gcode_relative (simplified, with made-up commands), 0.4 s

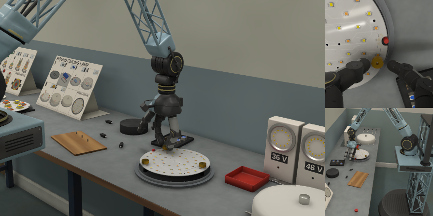R 616 -196 67, 0 0 -100, 34 94 0, 30, tips 0 -28 176, 30 124 157, 0 25 178, -30 124 157. Camera -480 -1001 570, 77 58 -27, 61 -80 2

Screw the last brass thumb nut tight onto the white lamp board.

G91 G1 X-1.6 Y-0.8 Z0.1 A-0.2 B0.1 C45.8 S29.9
